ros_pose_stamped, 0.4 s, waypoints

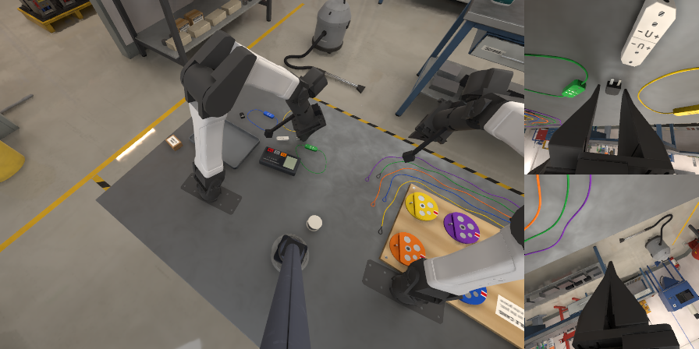R 475 -192 111, 58 17 -80, 11 95 29, 0. L 398 121 14, 28 -41 -87, 82 57 0, 29. Camera -103 30 626, 42 22 -88, 46 -89 0
right_pose: {position: {x: 0.4747, y: -0.1922, z: 0.1113}, orientation: {x: 0.096, y: 0.944, z: 0.122, w: 0.292}}
right_gripper: {position: 0.0000}
left_pose: {position: {x: 0.3983, y: 0.1215, z: 0.0141}, orientation: {x: 0.448, y: 0.857, z: -0.119, w: 0.225}}
left_gripper: {position: 0.0290}

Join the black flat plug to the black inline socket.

right_pose: {position: {x: 0.4749, y: -0.1921, z: 0.1113}, orientation: {x: 0.096, y: 0.944, z: 0.122, w: 0.292}}
left_pose: {position: {x: 0.3976, y: 0.1218, z: 0.0143}, orientation: {x: 0.448, y: 0.857, z: -0.119, w: 0.222}}
left_gripper: {position: 0.0048}
